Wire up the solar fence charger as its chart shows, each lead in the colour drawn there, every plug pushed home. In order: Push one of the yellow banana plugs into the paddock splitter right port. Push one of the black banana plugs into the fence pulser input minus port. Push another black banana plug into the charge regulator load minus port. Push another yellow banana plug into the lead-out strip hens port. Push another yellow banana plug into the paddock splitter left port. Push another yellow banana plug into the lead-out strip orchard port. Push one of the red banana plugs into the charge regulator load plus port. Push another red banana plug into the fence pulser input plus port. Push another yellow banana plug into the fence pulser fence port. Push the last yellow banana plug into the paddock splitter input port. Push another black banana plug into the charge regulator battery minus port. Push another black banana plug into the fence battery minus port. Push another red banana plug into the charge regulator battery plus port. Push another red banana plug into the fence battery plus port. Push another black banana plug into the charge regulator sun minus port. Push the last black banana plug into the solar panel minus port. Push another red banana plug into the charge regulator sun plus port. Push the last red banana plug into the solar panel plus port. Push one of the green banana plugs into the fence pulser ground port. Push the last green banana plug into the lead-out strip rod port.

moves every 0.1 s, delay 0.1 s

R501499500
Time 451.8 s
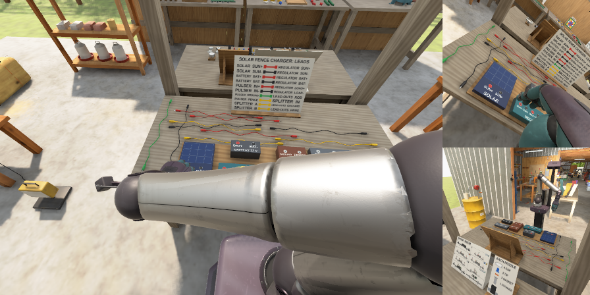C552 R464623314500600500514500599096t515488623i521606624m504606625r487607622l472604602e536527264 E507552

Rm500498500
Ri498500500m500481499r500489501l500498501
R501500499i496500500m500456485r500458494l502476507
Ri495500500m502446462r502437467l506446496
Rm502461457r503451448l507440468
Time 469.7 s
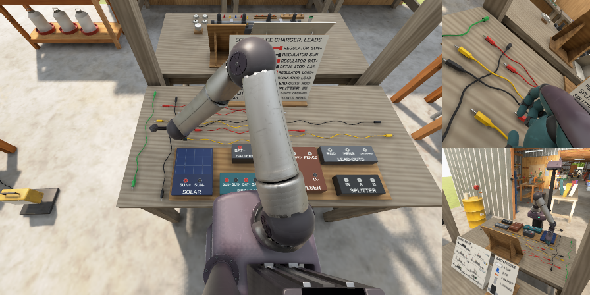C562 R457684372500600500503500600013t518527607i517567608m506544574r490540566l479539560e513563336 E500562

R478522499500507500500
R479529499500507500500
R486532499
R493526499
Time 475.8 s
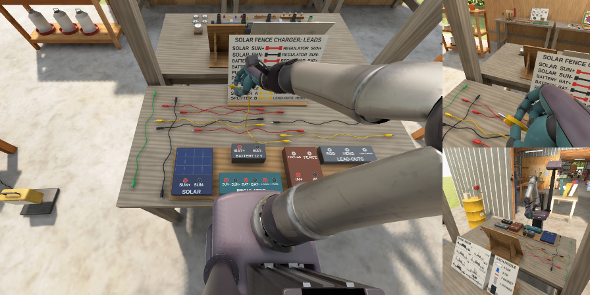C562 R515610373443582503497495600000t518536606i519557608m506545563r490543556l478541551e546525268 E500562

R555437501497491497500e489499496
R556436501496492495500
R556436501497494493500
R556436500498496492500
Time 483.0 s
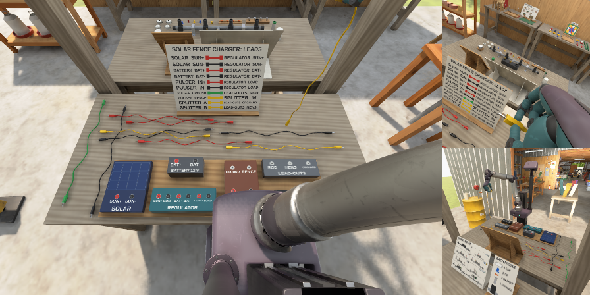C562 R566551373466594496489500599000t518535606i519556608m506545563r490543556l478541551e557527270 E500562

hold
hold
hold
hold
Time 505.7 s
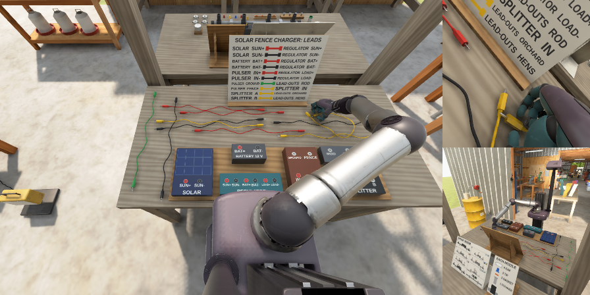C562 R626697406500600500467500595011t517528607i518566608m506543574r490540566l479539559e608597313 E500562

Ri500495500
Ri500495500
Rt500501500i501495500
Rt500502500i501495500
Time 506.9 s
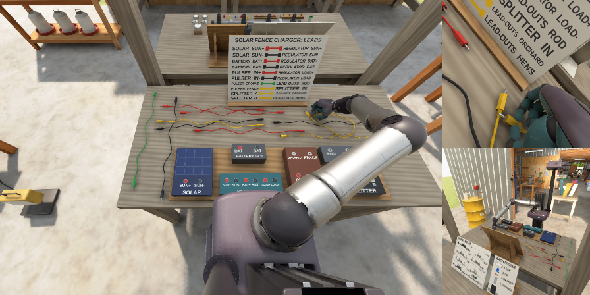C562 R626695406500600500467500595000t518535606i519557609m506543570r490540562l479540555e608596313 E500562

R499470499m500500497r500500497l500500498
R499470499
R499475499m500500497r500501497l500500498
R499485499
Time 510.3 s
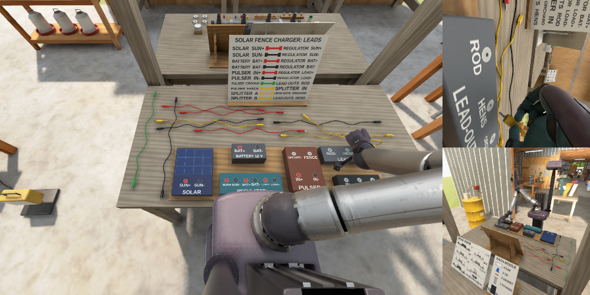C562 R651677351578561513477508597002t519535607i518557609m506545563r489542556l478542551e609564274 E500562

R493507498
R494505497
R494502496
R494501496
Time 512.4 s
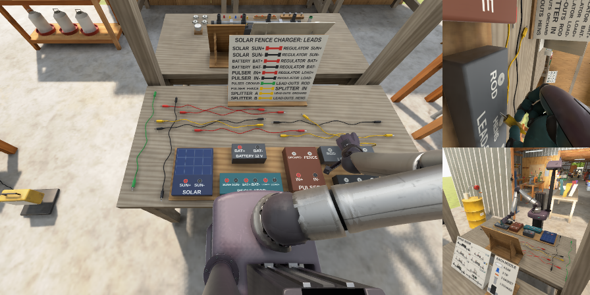C562 R643680349578561513477508597001t518535607i519557609m506545563r490543556l478542551e609565276 E500562

R501506500
R501506500
R500507499
R499505499
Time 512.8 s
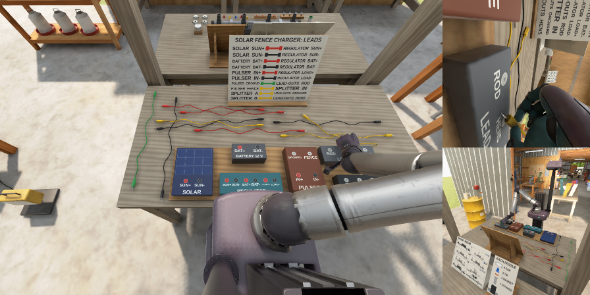C562 R644681349578561513477508597001t516535607i519557609m506545563r490543556l478542551e610566276 E500562

R499505499
hold
R499502499t505523484
hold
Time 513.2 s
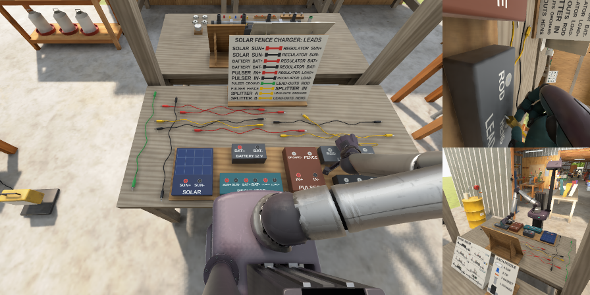C562 R644683349578562513477508597001t514535606i519557609m506545563r490543556l478542551e610567276 E500562

hold
R499492500
R499484503500500500500
R501481516499502503500
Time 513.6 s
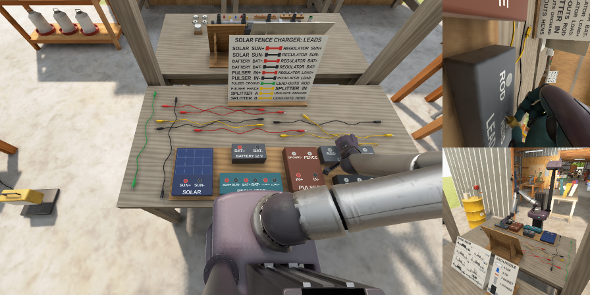C562 R644682349578562513477508597001t515535607i519557609m506545563r490543556l478542551e609565276 E500562

R503484532499506507500e486486526
R506492551499513514500e483491547
R508500564499520521500e477496565
R508504568500525527500
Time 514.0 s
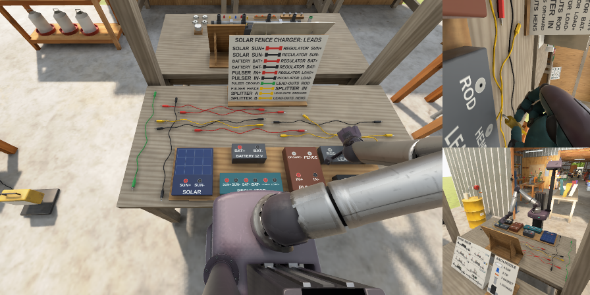C562 R645678360572569505486507599001t515535607i519557609m506545563r490543556l478542551e604562290 E500562

R507505566503528531500
R506503562506529532500
R507503560509530533500
R508502563512529531500t505524483
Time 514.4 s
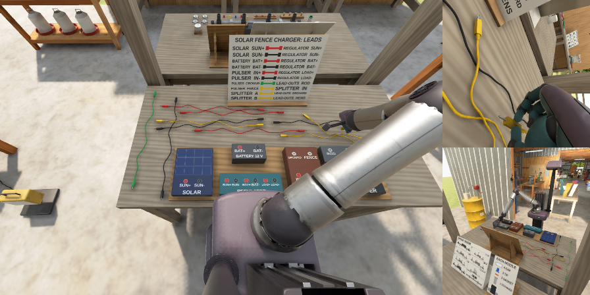C562 R648682381541590489516505599001t516534607i519556608m506545563r490543556l478542551e590565317 E500562

R509505567514528529500
R508514567513523524500t505527479i504482487
R507525560510517518500t503517491i499498509
R504532541507510510500t503513494i498503513m500500502r500500501l501499501
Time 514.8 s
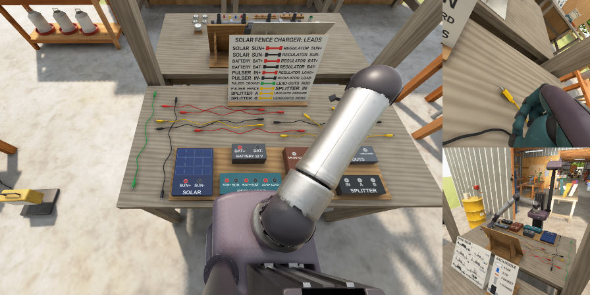C562 R650685403507600496545501589000t517542604i523538591m507545562r490543556l478542551e582583335 E500562

R501529521t502505498i497509514m500499503r500499502l501499502
R501518505502502501500t502501499i497513513m500499506r500498505l501498505
Rm500499507r500498506l501498505
Rm500500506r500499505l500499505
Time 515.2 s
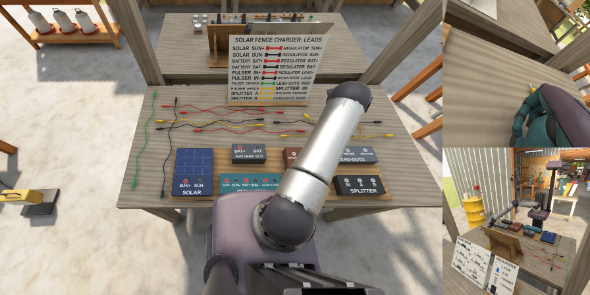C562 R650694412500600500550500586000t515540609i522540598m507544567r490541560l479540554e583593338 E500562

Rm500500504r500499504
R499499499m500500503l500500502
hold
Rr500500501l500500501
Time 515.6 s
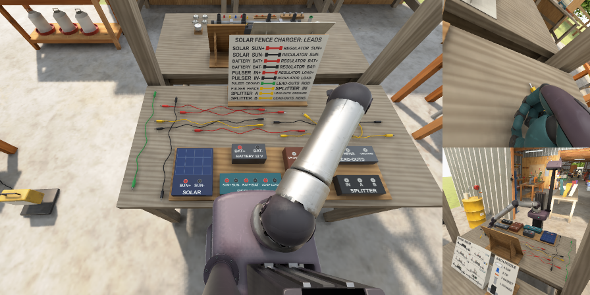C562 R650694412500600500551500586000t515540610i522541598m507544573r490540565l478539558e584593338 E500562

hold
hold
Rm500500501
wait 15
R499491499t503502497i498511510
R498484500t502496498i497517510
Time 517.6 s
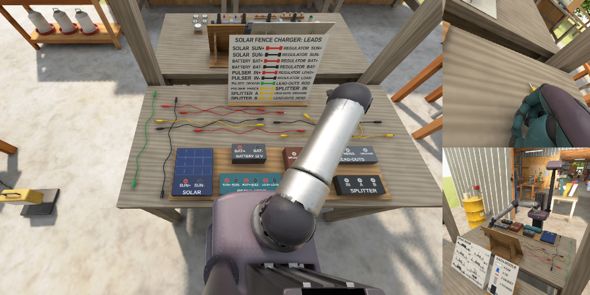C562 R650694412500600500551500586000t515540610i522541598m507544574r490540566l478539559e583593338 E500562

R495477504t502490498i496522510
R491476509500501500500t502489497i497522507
R486479514500508500500t501492499i498511501
R483484518500515500500t500496499
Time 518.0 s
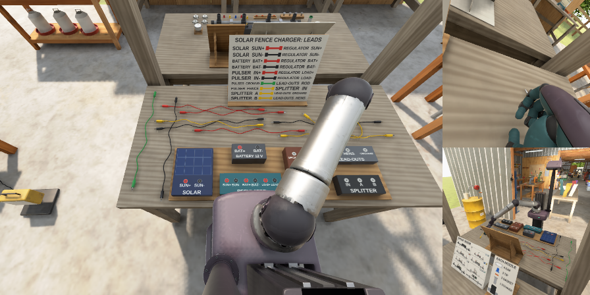C562 R648687414500600500553500585011t517528607i518565608m507544574r490540566l478540559e579589339 E500562

R482490517500519500500t500499499
R485493515500519500500
R489495511500515500500
R492496509500510499500
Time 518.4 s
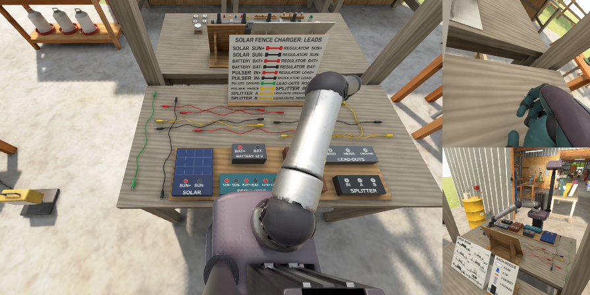C562 R643684420500600500569500572013t517527606i517566608m507544574r490540566l478540559e567592346 E500562

R494498505
hold
hold
hold
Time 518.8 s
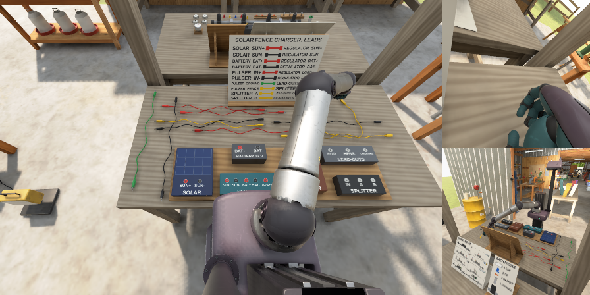C562 R642684421500600500572500569013t517527606i517566608m507544574r490540566l478540559e564593348 E500562

hold
hold
R500499498
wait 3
B500499500
B500491500
B500477500
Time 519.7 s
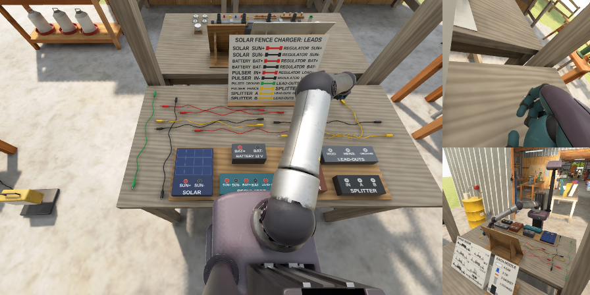C562 R642683421501600500572500569013t517527606i517566608m507544574r490540566l478540559e565593348 E500562

B500461500
R504501498500500501500 B500450500
B500446501
B500448501
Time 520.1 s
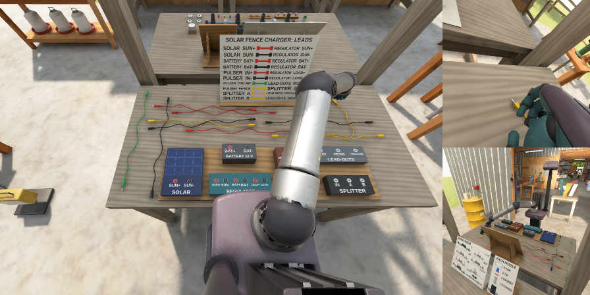C562 R643684421500600500572500569013t517527606i517566608m507544574r490540566l478540559e567593347 E500562

B500456500
B500469500
B500486500
hold
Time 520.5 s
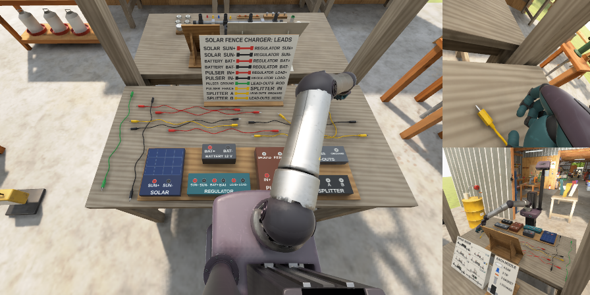C562 R641684421500600500572500569013t517527606i517566608m507544574r490540566l478540559e562593348 E500562

hold
hold
hold
hold
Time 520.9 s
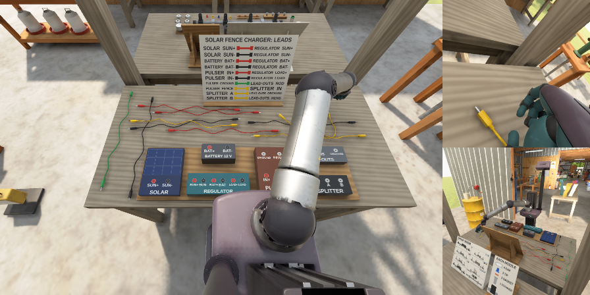C562 R642683421500600500572500569013t517527606i517566608m507544574r490540566l478540559e564593348 E500562

hold
R499499499
hold
hold
R496502502500502500500
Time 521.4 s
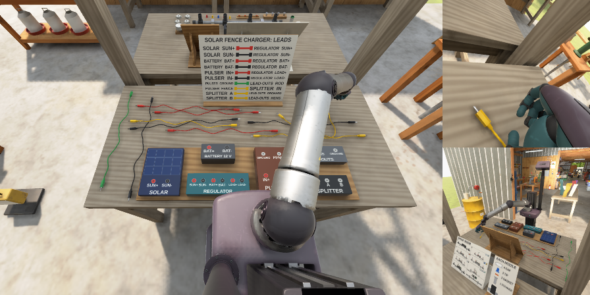C562 R642684421500600500572500569013t517527606i517566608m507544574r490540566l478540559e564593348 E500562

R493506506500506500500
R487514512500516500500
R483521516500524500500
R483529514500524500500
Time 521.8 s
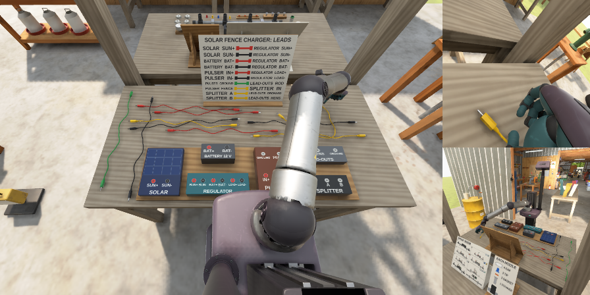C562 R639688425499600500582501558013t517527606i517566608m507544574r490540566l478540559e558601351 E500562

R487532510500518499500
R493527505500510499500
R497519502
hold
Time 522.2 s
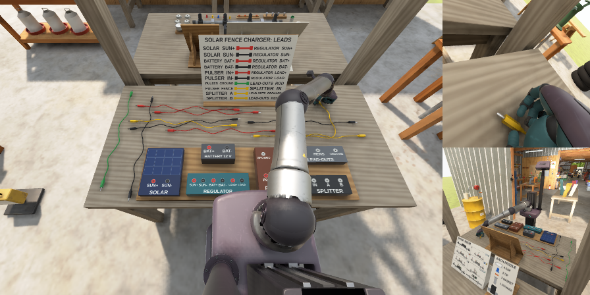C562 R636697427500600500590500544013t517527606i517566608m507544574r490540566l478540559e555614352 E500562

hold
R500500499
hold
Ri500501501
hold
R499499499
R499497499
R499495499
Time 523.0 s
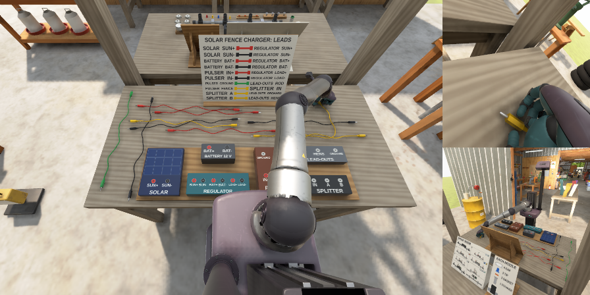C562 R636698428500600500590500544013t517527606i518566608m507544574r490540566l478540559e555615352 E500562

R499493498500501500500
R499494498
R499498498
R499501498500501500500i500500499
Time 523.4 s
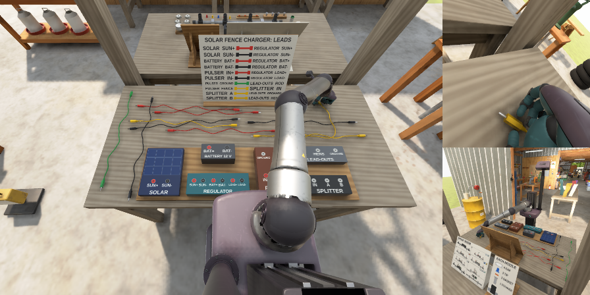C562 R636697427500600500590500543013t517527606i517567608m507544574r490540566l478540559e554614352 E500562

hold
R500500499
hold
hold
hold
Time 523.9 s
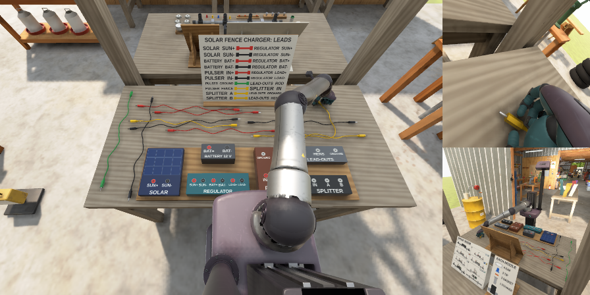C562 R636697427500600500591500542013t517527606i517567607m507544574r490540566l478540559e555614352 E500562

Rt500505500i500496500
hold
Ri500496500
Rt500502500i500495500
hold
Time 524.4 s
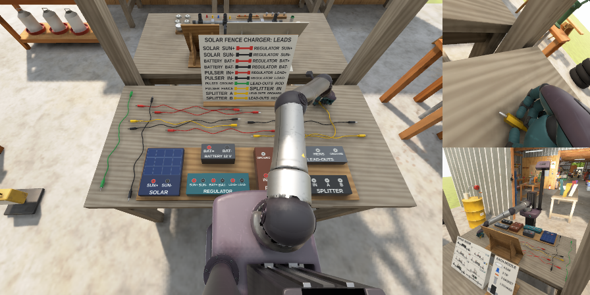C562 R636697427500600500591500542006t517532606i518563607m507544574r490540566l478540559e555614352 E500562

Rt500502500i500495500
Rt500502500i500495500
Rt500503500i500498500
Rt501507495i502492495m500500498r500500499l501500499
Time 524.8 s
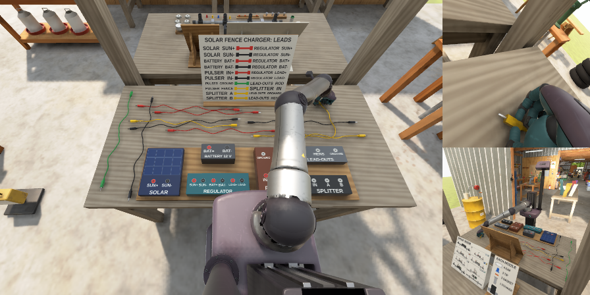C562 R636697427500600500591500542002t517534607i518558608m507544574r490540566l478540559e555614352 E500562

Rt502516490i503484489m500500497r500500497l501500498
R499498499t503522484i505478483m500500497l501500497
R499493499t503522485m500500497r500500497
R499486499t503524484i504477482m500500497r500500497l501500498
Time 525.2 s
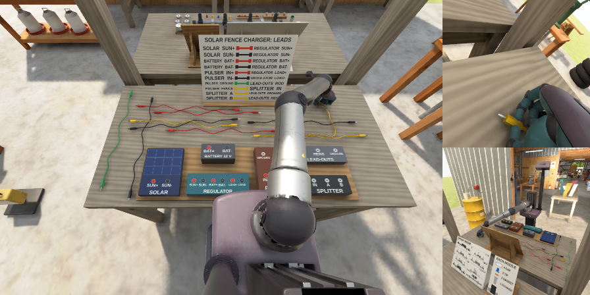C562 R636697427500600500591500542001t518535606i519558608m507544571r490540563l479540557e554614352 E500562

R500477499m500500497r500500497l500500498
R500470498i505476482m500500497r500500497l500500498
R500470499
R499475499i505476481m500500497r500501497l500501498
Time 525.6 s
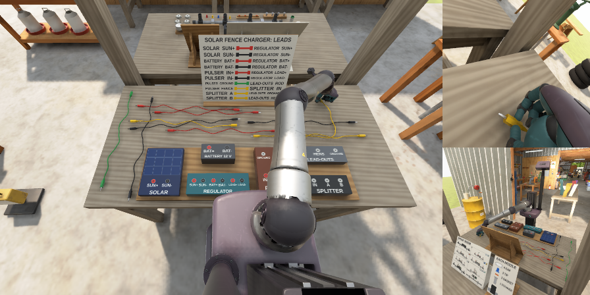C562 R636690427500600500591500542000t517535606i519558609m507544567r490540560l479540554e553608352 E500562

R499485499
Rm500500497l500501498
hold
Rm500501498r500501499l500501499
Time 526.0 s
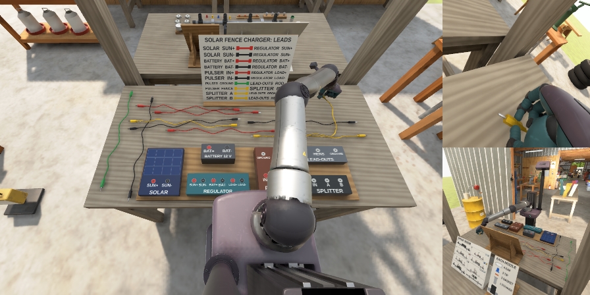C562 R635685427500600500591500542000t517535606i519558609m507544564r490541557l478541552e552606352 E500562

hold
hold
R499497492500498499500r500502499
R499495484500496497500
R497491468499491494500e475468499
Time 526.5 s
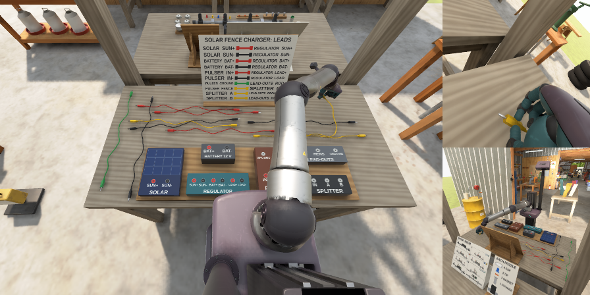C562 R635684425501600500590499544001t517535606i519558609m507545563r490543556l478542551e551603352 E500562

R495489453499486490500
R493487440498481486500
R492488432498477483500
R491489432497474480500e548412454
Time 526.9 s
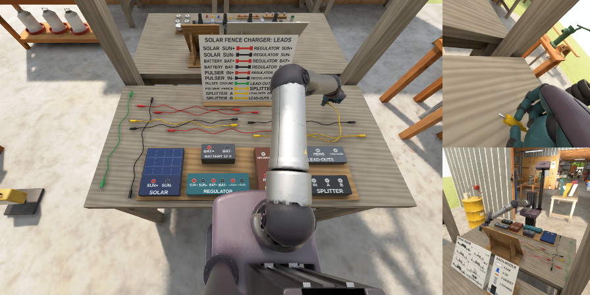C562 R635680408516599500579488561001t517535606i519557609m507545563r490543556l478542551e547581348 E500562

R491489436498472479500e565425444
R490487442500469478500e566446443
R489486445502466479500e559463447
R490487445502464479500e551475452
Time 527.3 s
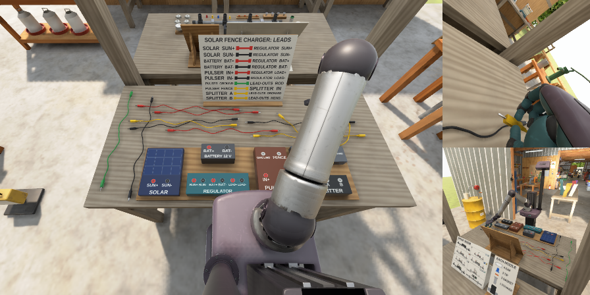C562 R633676387540591507548472583001t517535606i519557609m507545563r490543556l478542551e567560330 E500562

R490488442501462480500e544484457
R492490440499461481500
R492490437497460481500
R494490435494461480500
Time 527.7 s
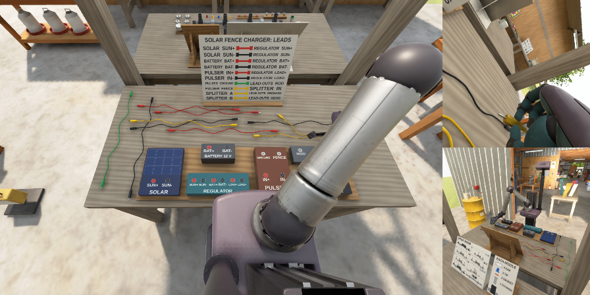C562 R630671369553580528500467594001t517535606i519557609m507545563r490543556l478542551e580554316 E500562

R494490433493462479500
R495490429492463478500
R495489423492464477500
R496488418493466478500
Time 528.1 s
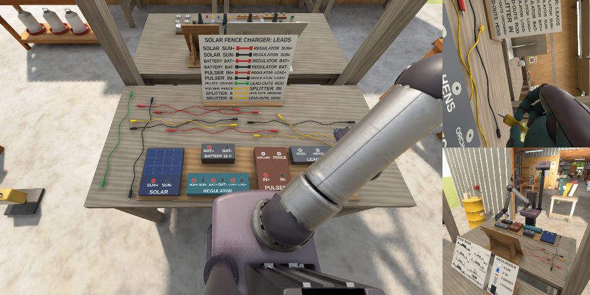C562 R628667347556568547452481586001t517535606i519558609m507545563r490543556l478542551e585552307 E500562

R496488417495470480500
R497497425497477484500
R497509438498484489500
R499518459498491494500
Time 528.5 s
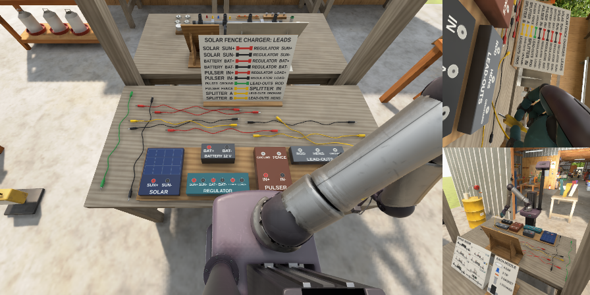C562 R626664323554558561426497568001t517535607i519557609m507545563r490543556l478542551e592552299 E500562

R501521477t504523484i506476480
R501516491
hold
hold
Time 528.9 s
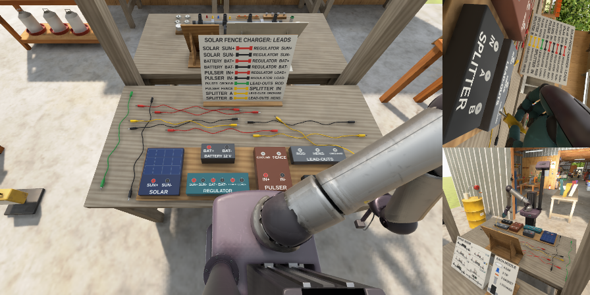C562 R626669317553558562424500565001t519535607i518557608m507545563r490543556l478542551e597558298 E500562

R500501499
hold
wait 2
R502506502499499498500
R504513504499498497500
